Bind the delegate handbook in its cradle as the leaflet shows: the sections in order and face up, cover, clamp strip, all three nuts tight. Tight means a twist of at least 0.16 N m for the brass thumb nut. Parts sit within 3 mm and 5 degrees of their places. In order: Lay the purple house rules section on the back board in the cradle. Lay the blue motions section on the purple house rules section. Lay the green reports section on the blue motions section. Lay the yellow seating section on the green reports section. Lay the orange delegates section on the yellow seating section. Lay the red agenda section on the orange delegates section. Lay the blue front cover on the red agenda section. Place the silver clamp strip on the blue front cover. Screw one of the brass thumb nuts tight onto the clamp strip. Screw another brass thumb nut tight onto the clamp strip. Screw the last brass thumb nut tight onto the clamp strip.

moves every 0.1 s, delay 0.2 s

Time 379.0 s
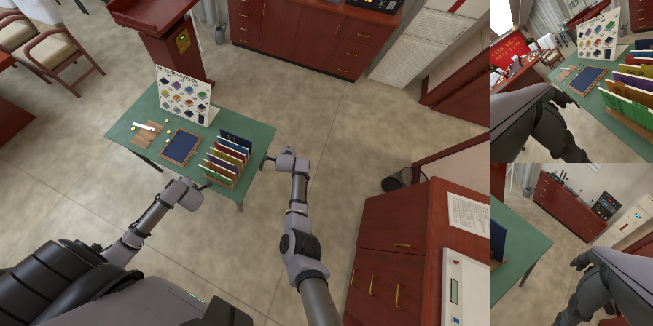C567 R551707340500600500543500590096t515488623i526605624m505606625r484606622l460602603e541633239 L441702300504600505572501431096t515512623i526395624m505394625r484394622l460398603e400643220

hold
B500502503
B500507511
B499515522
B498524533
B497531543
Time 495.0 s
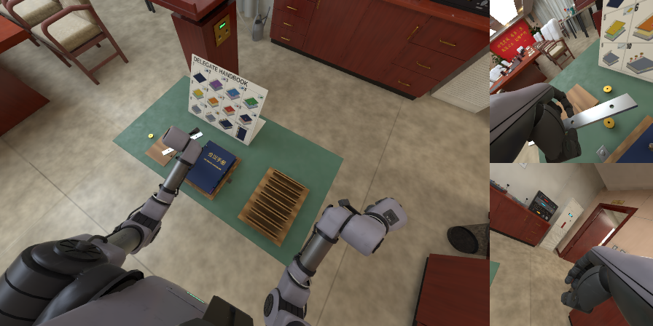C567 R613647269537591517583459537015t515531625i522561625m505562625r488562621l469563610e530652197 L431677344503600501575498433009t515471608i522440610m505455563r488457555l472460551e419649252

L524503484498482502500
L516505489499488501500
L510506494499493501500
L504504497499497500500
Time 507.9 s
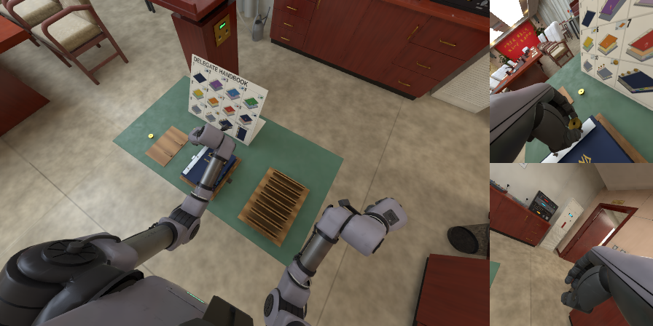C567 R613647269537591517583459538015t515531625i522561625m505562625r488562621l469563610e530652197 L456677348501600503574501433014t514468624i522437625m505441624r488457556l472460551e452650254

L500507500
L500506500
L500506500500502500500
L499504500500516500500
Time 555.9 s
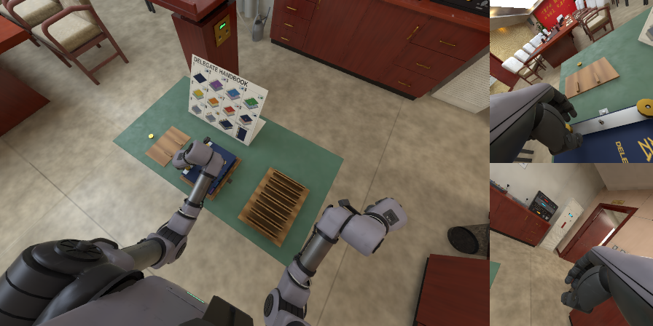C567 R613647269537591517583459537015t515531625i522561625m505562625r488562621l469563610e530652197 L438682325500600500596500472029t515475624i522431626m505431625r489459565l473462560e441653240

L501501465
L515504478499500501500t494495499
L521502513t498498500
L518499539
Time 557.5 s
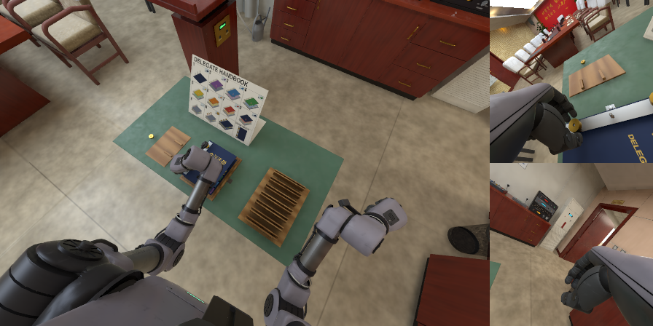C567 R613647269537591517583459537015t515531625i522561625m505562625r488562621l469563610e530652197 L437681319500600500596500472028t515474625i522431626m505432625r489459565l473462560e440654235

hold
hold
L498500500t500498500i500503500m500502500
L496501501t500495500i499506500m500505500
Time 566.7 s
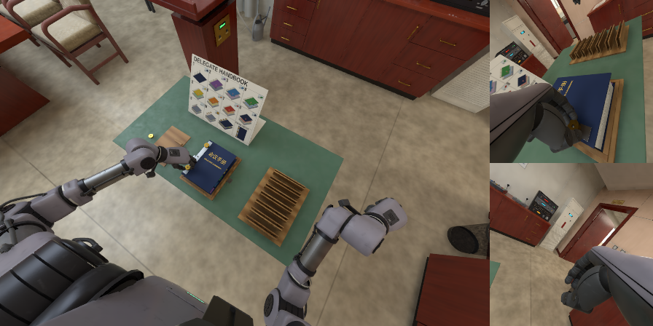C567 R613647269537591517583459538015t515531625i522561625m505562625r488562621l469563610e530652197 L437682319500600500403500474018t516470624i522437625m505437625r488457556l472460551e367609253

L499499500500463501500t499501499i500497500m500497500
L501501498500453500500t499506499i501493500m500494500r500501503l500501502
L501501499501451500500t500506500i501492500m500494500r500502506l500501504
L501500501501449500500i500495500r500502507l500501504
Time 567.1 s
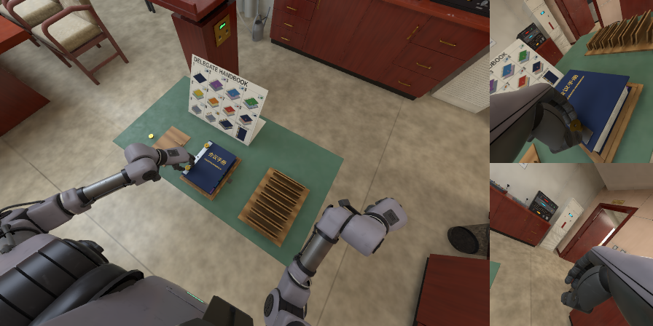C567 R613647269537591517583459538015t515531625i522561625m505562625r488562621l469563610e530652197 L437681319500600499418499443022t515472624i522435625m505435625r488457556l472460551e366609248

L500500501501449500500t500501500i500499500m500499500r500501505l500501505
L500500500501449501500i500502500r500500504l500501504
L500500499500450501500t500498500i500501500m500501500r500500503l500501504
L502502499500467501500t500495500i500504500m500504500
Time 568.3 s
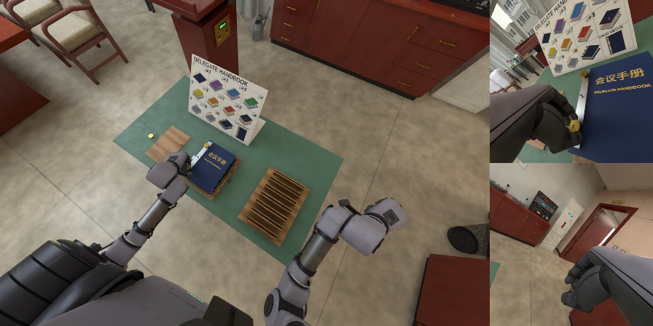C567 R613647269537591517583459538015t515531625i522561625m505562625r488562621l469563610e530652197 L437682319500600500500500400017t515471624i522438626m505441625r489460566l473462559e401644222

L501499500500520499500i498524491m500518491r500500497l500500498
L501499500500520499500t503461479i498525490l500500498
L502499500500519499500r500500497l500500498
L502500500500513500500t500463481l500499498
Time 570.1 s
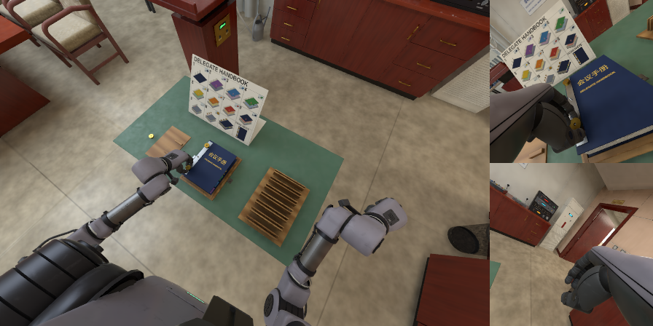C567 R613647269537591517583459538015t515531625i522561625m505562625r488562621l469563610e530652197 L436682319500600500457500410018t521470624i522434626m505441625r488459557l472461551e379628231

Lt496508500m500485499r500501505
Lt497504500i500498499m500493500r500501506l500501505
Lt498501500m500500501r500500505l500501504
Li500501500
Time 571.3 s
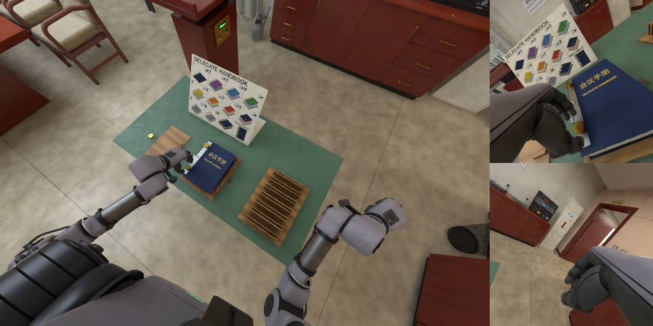C567 R613647269537591517583459538015t515531625i522561625m505562625r488562621l469563610e530652197 L436678320500600500459500409038t515480624i523427626m505427626r489460566l473463559e374624234

L456508536501477500500
L454508537501476500500
L453509538500476500500
L454508538500476501500
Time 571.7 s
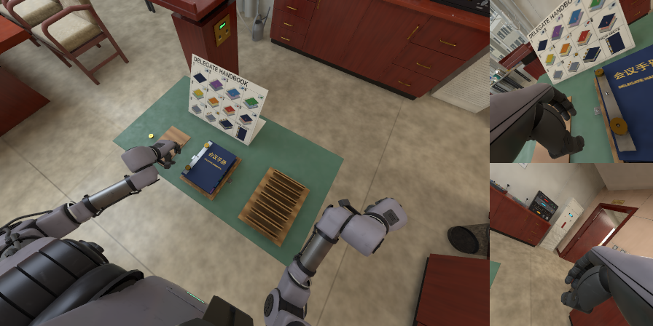C567 R613647269537591517583459538015t515531625i522561625m505562625r488562621l469563610e530652197 L420679333500600500485500401038t515480624i523427626m505427626r489460566l473463559e368614243

L454509537501476501500
L453510538501475501500
L453510537500476501500
L455509537500476501500
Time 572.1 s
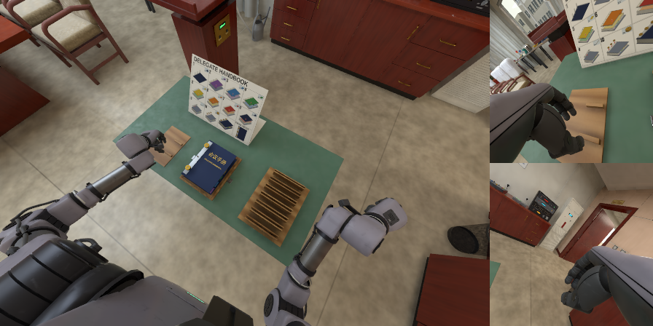C567 R613647269537591517583459538015t515531625i522561625m505562625r488562621l469563610e530652197 L401682348501600500519500402038t515480624i523427626m505427626r489460566l473463559e372618250

L458508535501478501500
L463508530501480501500
L473509522500485501500
L484508514500491501500
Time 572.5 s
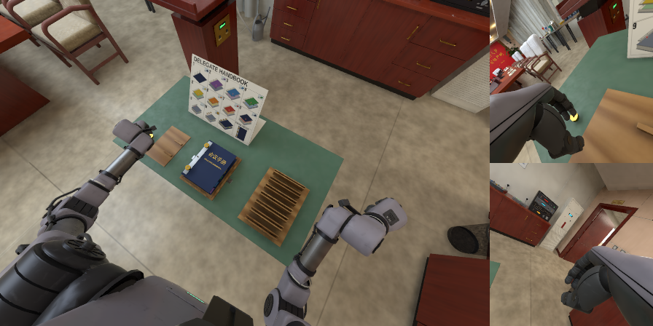C567 R613647269537591517583459537015t515531625i522561625m505562625r488562621l469563610e530652197 L381685364501600500551500414038t515480624i523427626m505427626r489460566l473463559e383626261

L493506507500495501500
hold
hold
hold
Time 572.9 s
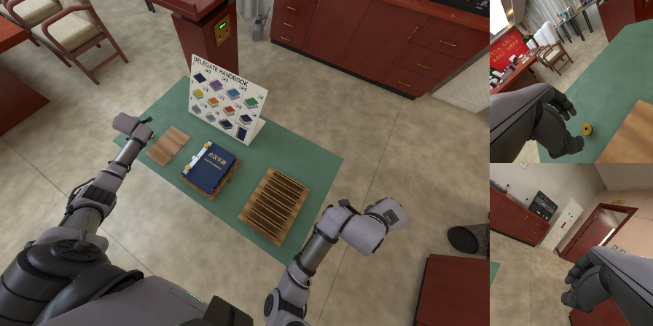C567 R613647269537591517583459537015t515531625i522561625m505562625r488562621l469563610e530652197 L373688370501600500563500423038t515480624i523427626m505427626r489460566l473463559e391628269

hold
hold
L499501500
hold
hold
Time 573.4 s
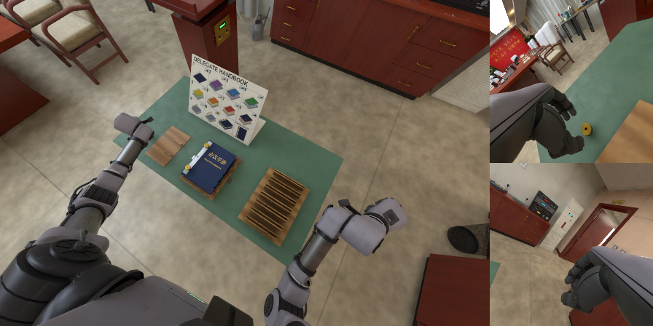C567 R613647269537591517583459538015t515531625i522561625m505562625r488562621l469563610e530652197 L373688370500600500564500423038t515480624i523427626m505427626r489460566l473463559e392628269

hold
L502507502
L503514504
L503518503
L502517502
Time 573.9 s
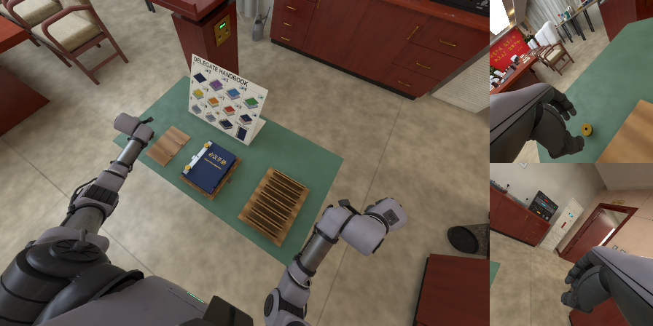C567 R613647269537591517583459538015t515531625i522561625m505562625r488562621l469563610e530652197 L373689371500600500564500423038t515480624i523427626m505427626r489460566l473463559e393629270

L500516501
L500514501
L500509500
hold
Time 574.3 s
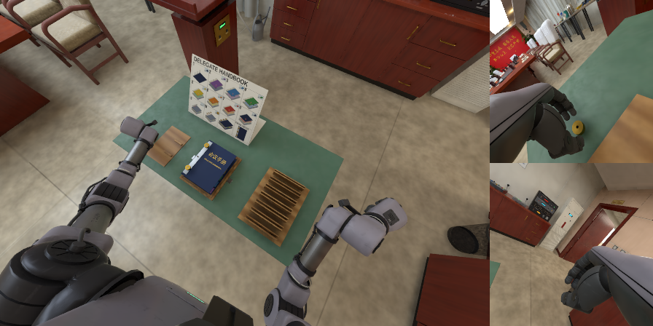C567 R613647269537591517583459538015t515531625i522561625m505562625r488562621l469563610e530652197 L374696372500600500564500423038t515480624i523427626m505427626r489460566l473463559e399631272

hold
L500500500i500502500m500502500
Lt500496501i499506500m500506500
hold
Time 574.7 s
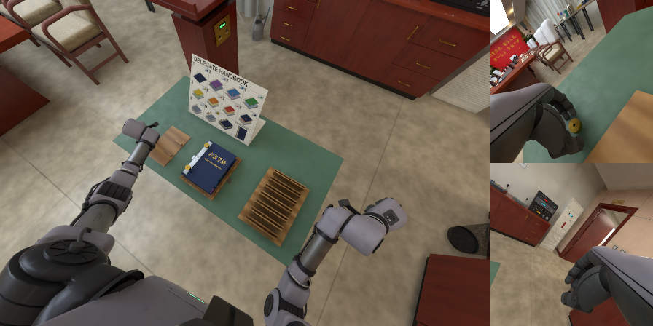C567 R613647269537591517583459538015t515531625i522561625m505562625r488562621l469563610e530652197 L374699372500600500564500423038t515480624i523427626m505427626r489460566l473463559e400632273

Lt500495500i499506500m500506500
Lt500494500i499506500m500506500
Lt500494500i499506500m500506500
Lt500495500i499506500m500506500
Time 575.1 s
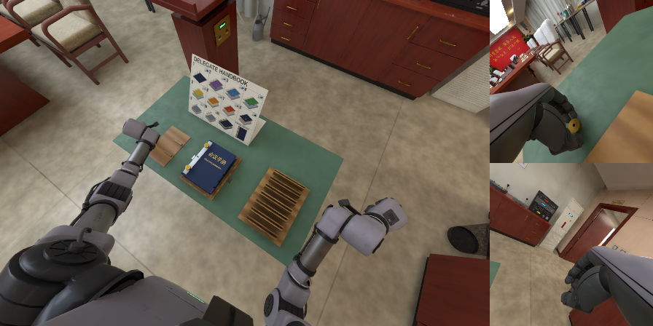C567 R613647269537591517583459538015t515531625i522561625m505562625r488562621l469563610e530652197 L374699372500600500564500423026t515475625i522434626m505434626r489460566l473463559e400632273

Lt500499500i500502500m500506500
Li500501499m500506499
Lt501490497i499507498m500504498
Lt503472490i499515495m500510494r500500498l500499498
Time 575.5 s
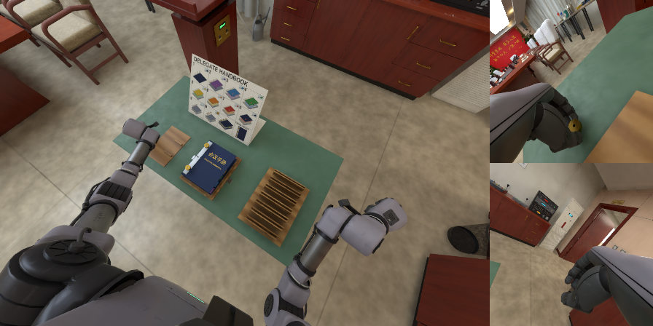C567 R613647269537591517583459538015t515531625i522561625m505562625r488562621l469563610e530652197 L374699372500600500564500423019t515473625i522438626m505441626r489460566l473463559e400632273

Lt504464485i498518493m500513492r500500497l500500497
Lt503467486i498519493m500513493
Lt504468487r500500497l500500498
Lr500500497l500500498
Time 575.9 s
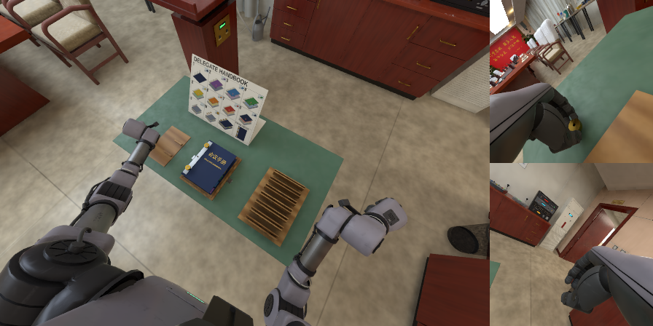C567 R613647269537591517583459538015t515531625i522561625m505562625r488562621l469563610e530652197 L374699372500600500564500423014t515470624i522439626m505443624r489460563l473462557e400632273

Ll500500498
Lr500500497l500500498
L500499500
L500492500r500499497l500499498
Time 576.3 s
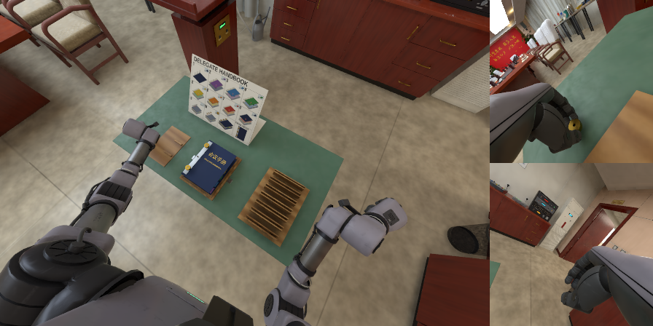C567 R613647269537591517583459538015t515531625i522561625m505562625r488562621l469563610e530652197 L374699372500600500564500423014t514470624i522439626m505443624r489460560l473463554e400632273

L501483499
L507475496
L517472491500499500500m500512494r500499499l500499499
L530474484t505466486i498520492m500513494
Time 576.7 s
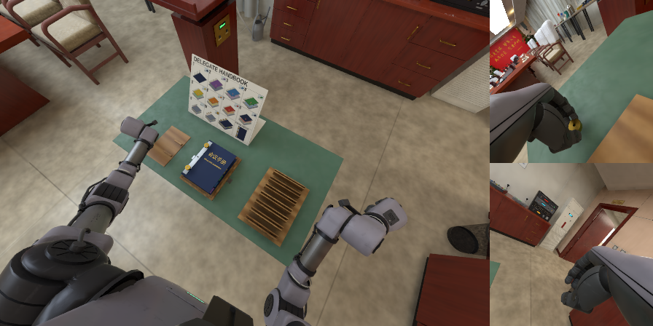C567 R613647269537591517583459538015t515531625i522561625m505562625r488562621l469563610e530652197 L374694371500600500564500423014t514470624i522439626m505443624r488459557l473462552e398631272

L541477478499498500500t506462482i498522490m500515492r500499499l500499499
L545479476499497500500t506459479i498524489m500517491l500499499
L547479476500497499500t507457478i498526488m500518490
L548480475500497499500t507458478
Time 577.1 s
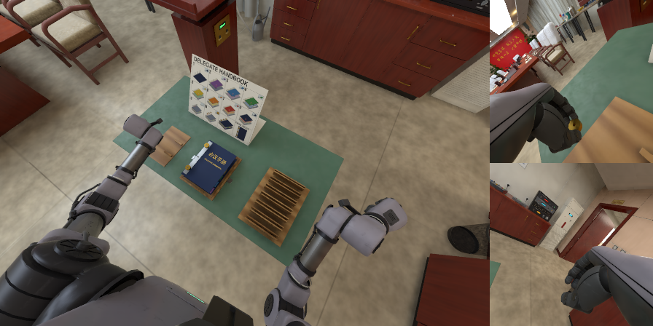C567 R613647269537591517583459538015t515531625i522561625m505562625r488562621l469563610e530652197 L387684364499600500566501424014t514470624i522439626m505443625r488458556l472461551e392631264

L547483475
L549487474499497500500
L550490474499497500500
L552495474499497499500
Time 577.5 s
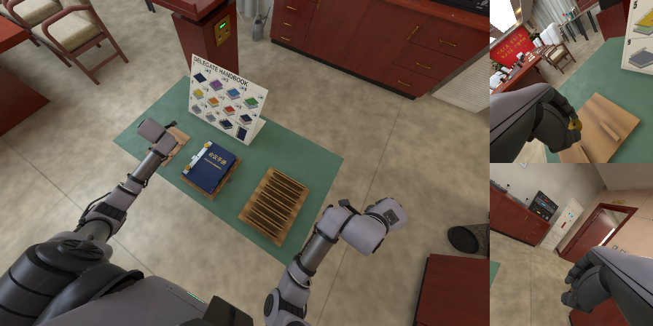C567 R613647269537591517583459537015t515531625i522561625m505562625r488562621l469563610e530652197 L407676354499600501568501427014t514469624i522439626m505443625r488457556l472460551e396637258

L552499473499497499500
L552501473499497500500
L550501474499497500500
L542501478
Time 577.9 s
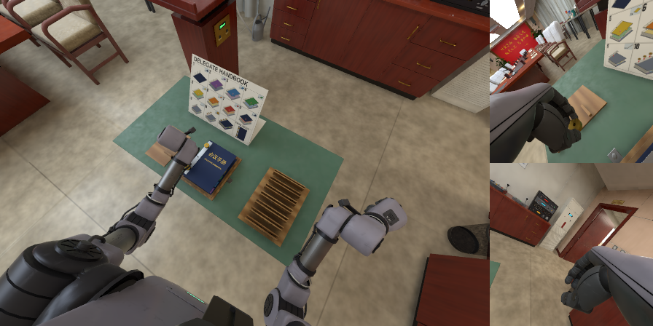C567 R613647269537591517583459537015t515531625i522561625m505562625r488562621l469563610e530652197 L428674343500600501572501430014t514469624i522439626m505443625r488457556l472460551e415648252

L534501482500498500500
L522503489
L512505494
hold
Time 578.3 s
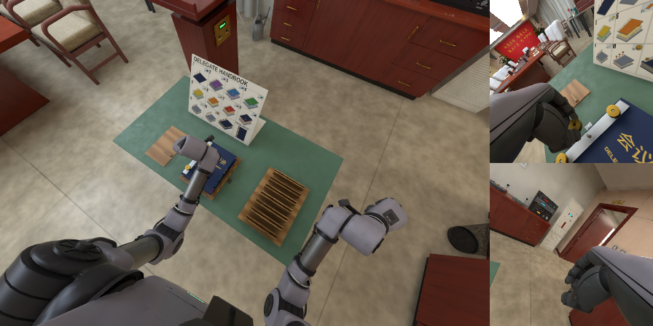C567 R613647269537591517583459537015t515531625i522561625m505562625r488562621l469563610e530652197 L444674334500600501574501433013t514469624i522439626m505443625r488457556l472460551e439653244

hold
hold
hold
hold
L500504500501500499500
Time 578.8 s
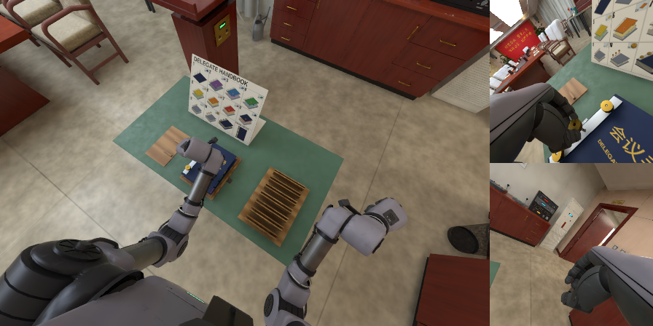C567 R613647269537591517583459538015t515531625i522561625m505562625r488562621l469563610e530652197 L446675333500600500574501433013t514469624i522439626m505443625r488457556l472460551e442653242

L501508500503500499500
L500510499504500499500
L500509499503500499500
L500508500502500499500
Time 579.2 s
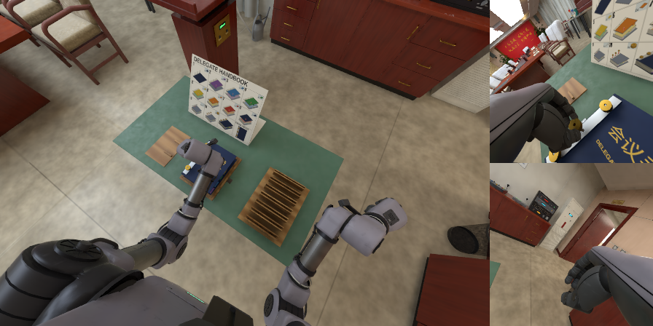C567 R613647269537591517583459538015t515531625i522561625m505562625r488562621l469563610e530652197 L446678334500600503574502433013t514469624i522439626m505443625r488457556l472460551e442653241

L500507501
L500506500
L500505500500502500500
L500504500500516500500
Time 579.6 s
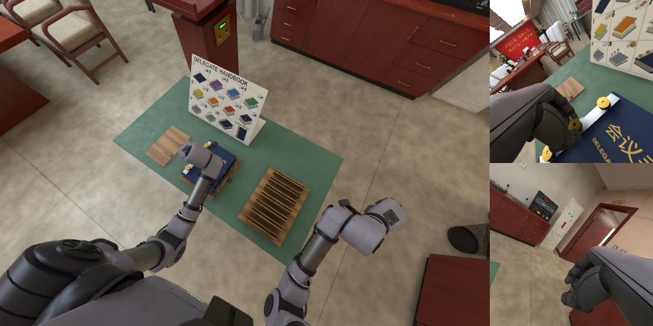C567 R613647269537591517583459538015t515531625i522561625m505562625r488562621l469563610e530652197 L446681334502600505574502433013t514469624i522439626m505443625r488457556l472460551e441654238

L500502501500532500500t509458478i498527487
L500501501500541500500
L500501501500543500500
L501501501500542499500m500516492
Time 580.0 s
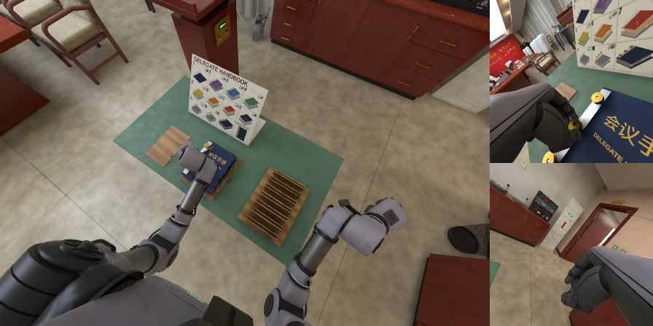C567 R613647269537591517583459538015t515531625i522561625m505562625r488562621l469563610e530652197 L446682334502600505552503414013t515469624i522439626m505443624r488457556l472460551e435654235

L501501501500540499500
L502501500500525499500
hold
hold
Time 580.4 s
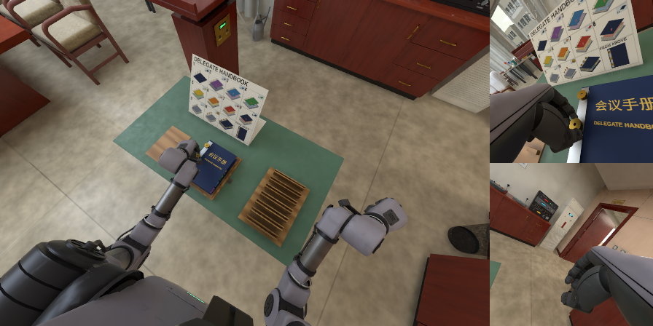C567 R613647269537591517583459538015t515531625i522561625m505562625r488562621l469563610e530652197 L446682334504600502497503400013t517470624i522439626m505445624r488457556l472460551e414650234

Lt504458478m500514492
Lt502467486i498521491m500511494
Lt501488497i499507498m500504498
L502501499500500500500t501500500i500499500m500501500
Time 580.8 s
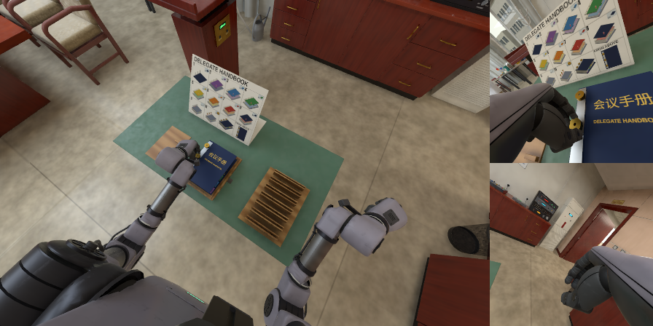C567 R613647269537591517583459538015t515531625i522561625m505562625r488562621l469563610e530652197 L446682334505600502494503400013t516470624i522439626m505444624r488457556l472460551e410648234

Lt502501500m500501500
Li500499500m500500499
Lt501500499m500500499
Lt501502499i500498499m500498499
Lt500505500i501494499m500491500r500501503l500501502
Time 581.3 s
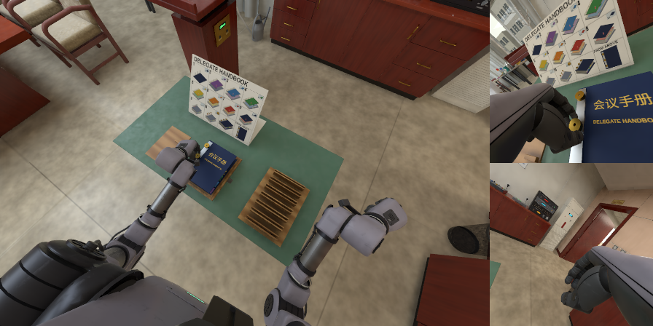C567 R613647269537591517583459538015t515531625i522561625m505562625r488562621l469563610e530652197 L446682334505600502494503400018t517472625i522437626m505442625r488457556l472460551e410648234

Lt499505500i501494499m500488500r500502506l501502505
L500500500t498502500i500497500m500490500r500503506l501502506
L501500500t498499500m500497500r500501506l500501505
L511499495499500503500r500500504l500500504
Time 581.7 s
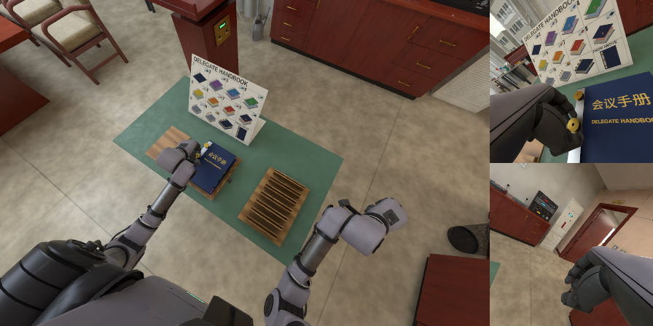C567 R613647269537591517583459538015t515531625i522561625m505562625r488562621l469563610e530652197 L446682334505600502494503400029t517476624i522431625m505434625r488459559l473461553e410649234

L522498492497499505500m500502501r500500503
L519499504497496504500
L504500519499494502500r500500501
L477499518500492500500
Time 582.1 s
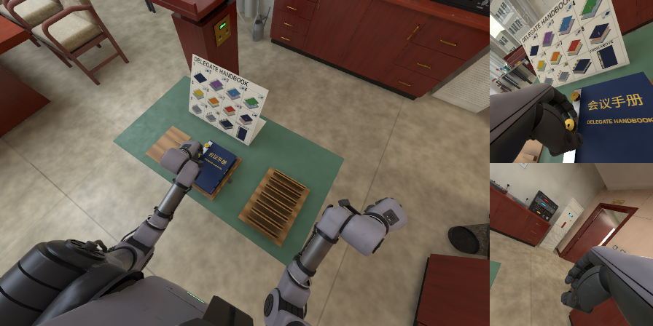C567 R613647269537591517583459537015t515531625i522561625m505562625r488562621l469563610e530652197 L450682332501600501494501400030t515475624i522431625m505430625r489460565l473462559e419651233

L460499505500492500500
L467500487500492501500
L486500479500492501500t494492499
L521500486500491500500
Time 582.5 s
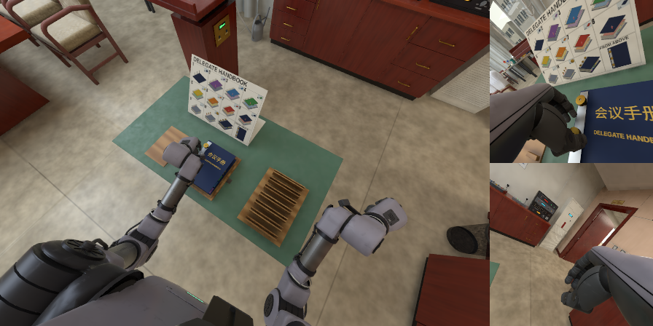C567 R613647269537591517583459538015t515531625i522561625m505562625r488562621l469563610e530652197 L445682337501600499505499400035t520482625i522431625m505432625r489460566l473462559e416650238

L543501499500491500500t500499500
L534500516500492500500
L507500523500492500500
L475500513500492500500i500501500
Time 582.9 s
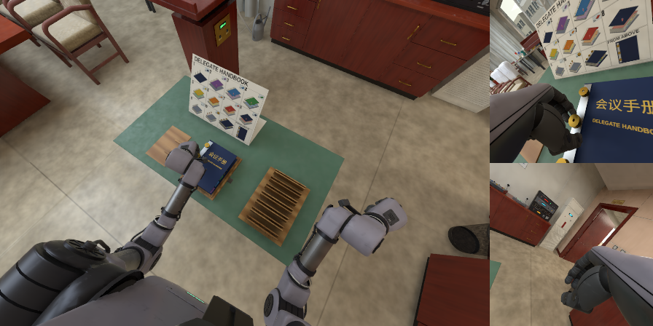C567 R613647269537591517583459537015t515531625i522561625m505562625r488562621l469563610e530652197 L448682332500600500518500402030t515474624i523429626m505429626r489460566l473462559e427653233

L459499496500492500500
L471501478500491501500
L492500475500491501500t494492499
L524500491500492500500t498496500
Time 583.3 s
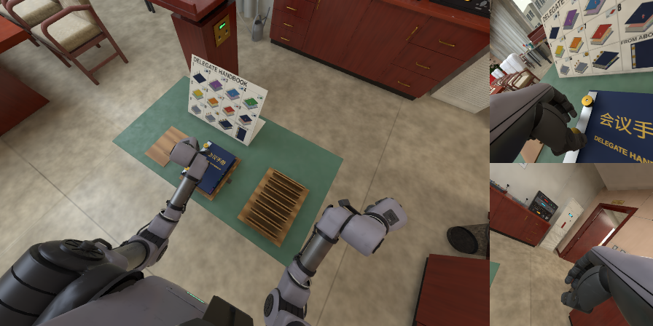C567 R613647269537591517583459537015t515531625i522561625m505562625r488562621l469563610e530652197 L444682337501600499529499404035t521482625i522431625m505431626r489460566l473462559e424652238

L541501511500492500500t499499500
L528500524500492499500
L502500523500492500500t500501500
L473500505500492501500
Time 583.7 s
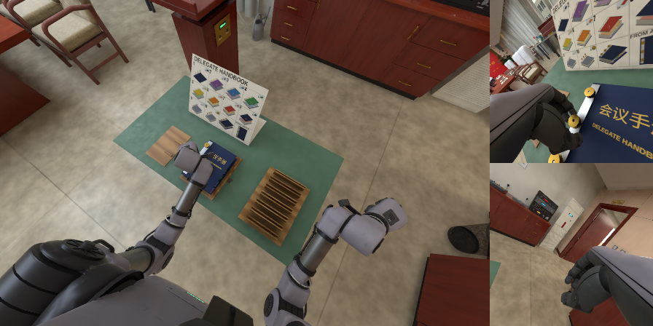C567 R613647269537591517583459537015t515531625i522561625m505562625r488562621l469563610e530652197 L449682333500600500541500409030t515474625i523430626m505429626r489460566l473462559e435654235

L462500486500492500500
L477500473500492500500
L498500475500492501500t494492499
L526500497500491500500
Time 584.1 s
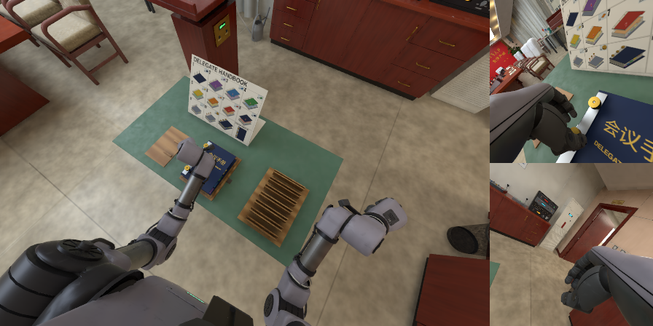C567 R613647269537591517583459537015t515531625i522561625m505562625r488562621l469563610e530652197 L444682336501600500551500414035t520482625i522431626m505431626r489460566l473462559e431653239

L538500520500491500500t500499500
L521499530500492500500
L496499523500492500500
L473500498499492500500
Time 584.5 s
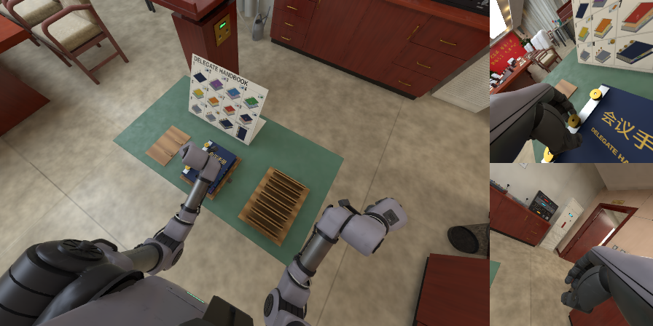C567 R613647269537591517583459538015t515531625i522561625m505562625r488562621l469563610e530652197 L449682333500600500562500421030t514474625i523429626m505429626r489460566l473462559e441654238

L468500477500492500500
L484501468500492500500
L504501475500492501500t494493499
L525500503500492500500
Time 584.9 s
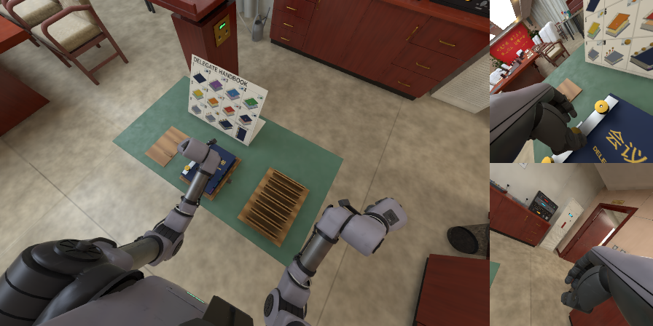C567 R613647269537591517583459537015t515531625i522561625m505562625r488562621l469563610e530652197 L443681335501600500571499429035t520481626i522431626m505431626r489460566l473462559e437653241

L533499529500491500500t500499500
L513499533500492500500
L491500522500492499500
L474501492499492500500
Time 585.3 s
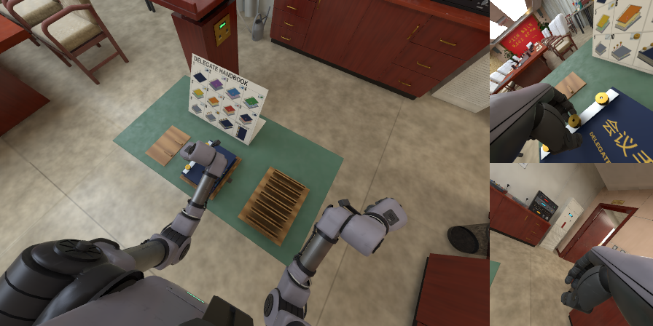C567 R613647269537591517583459537015t515531625i522561625m505562625r488562621l469563610e530652197 L449682334500600500579500438030t514475625i523429626m505429626r489460566l473462559e446653242

L473500470500491500500
L493500466500491500500t498499499
L510501477499492501500t495493499
L524500509500492500500t499497499
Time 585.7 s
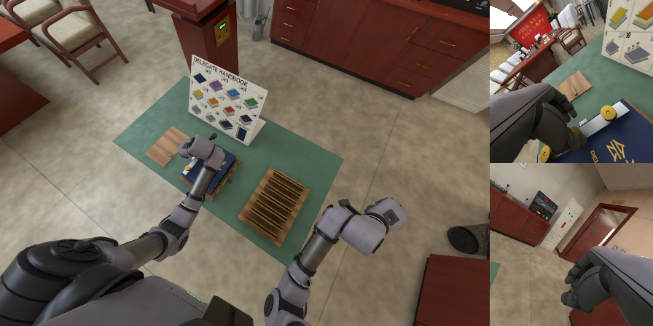C567 R613647269537591517583459537015t515531625i522561625m505562625r488562621l469563610e530652197 L443681334501600500586499448035t519481626i522431626m505431626r489460566l473462559e442653244

L524500535500492500500t500499500
L504499536500492500500
L486499519500492500500
L477500486500492500500
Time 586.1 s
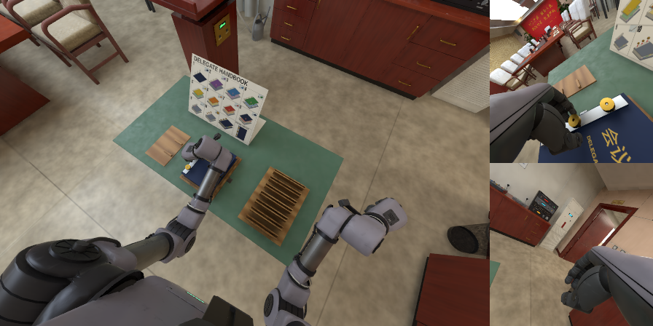C567 R613647269537591517583459538015t515531625i522561625m505562625r488562621l469563610e530652197 L449682335500600500591500459030t515474624i523429626m505429626r489460566l473462559e450652248

L482500464500492500500
L500501464
L514502480t494493499
L521500514500500500500t499497499
